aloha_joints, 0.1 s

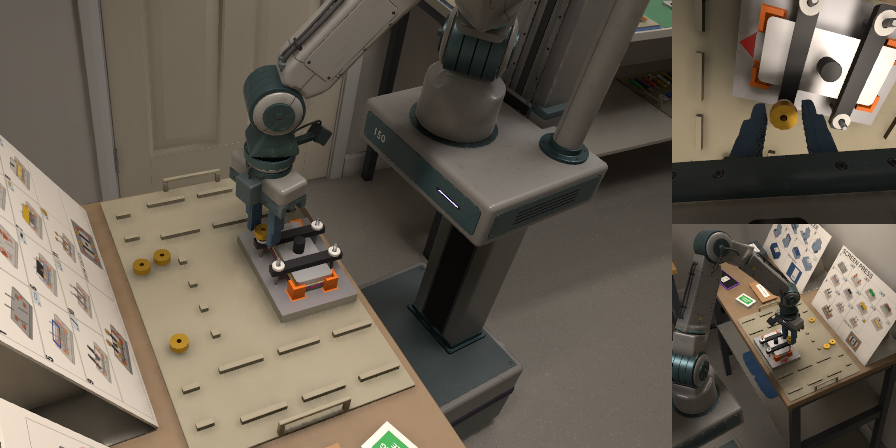R joints -39 37 -36 117 35 38 148, 495 78 82, -1 -1 -100, -21 98 0, 33. Torso joints 549. Base. Camera 878 689 746, -49 -57 -66, -83 54 14
[-0.685, 0.642, -0.629, 2.043, 0.603, 0.661, 2.587, 0.30, 0.549, 0.000, 0.000, 0.000]

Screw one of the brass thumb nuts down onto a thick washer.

[-0.638, 0.625, -0.566, 2.041, 0.534, 0.645, 2.376, 0.36, 0.549, 0.000, 0.000, 0.000]
